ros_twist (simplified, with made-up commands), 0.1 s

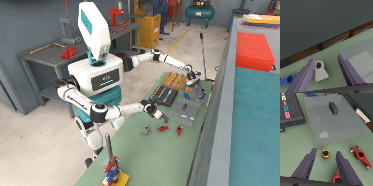R 420 284 73, 8 69 -72, 99 -12 0, 53. L 468 681 84, 59 4 -81, 8 -100 0, 62. Base. Camera 967 -444 917, -61 54 -58, 67 75 0

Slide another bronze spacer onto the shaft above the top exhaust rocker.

right_twist: {linear: {x: 0.000, y: 0.000, z: 0.000}, angular: {x: 0.00, y: 0.00, z: 0.00}}
right_gripper: {position: 0.053}
left_twist: {linear: {x: -0.037, y: 0.077, z: -0.024}, angular: {x: 0.01, y: 0.01, z: 0.15}}
left_gripper: {position: 0.062}
cmd_vel: {linear: {x: 0.000, y: 0.000}, angular: {z: 0.00}}
